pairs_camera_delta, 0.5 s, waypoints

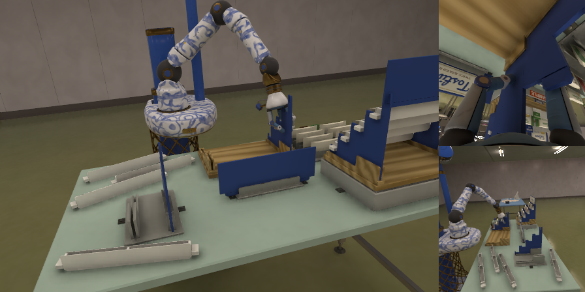R 247 -58 1141, 22 97 4, 95 -23 23, 17, tips 0 0 141, 20 16 147, -20 14 147. Base. Camera 492, -7 -93 -36

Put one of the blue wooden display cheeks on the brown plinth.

position x=-1 y=+10 z=+8 rotation rx=-2.3 ry=+0.1 rz=+0.1 grip=-14 thumb thumb_x=+0 thumb_y=+13 thumb_z=-9 index index_x=-5 index_y=-16 index_z=-2 middle middle_x=+5 middle_y=-10 middle_z=-2 | base forward=+0 left=+0 turn_left=+0.0
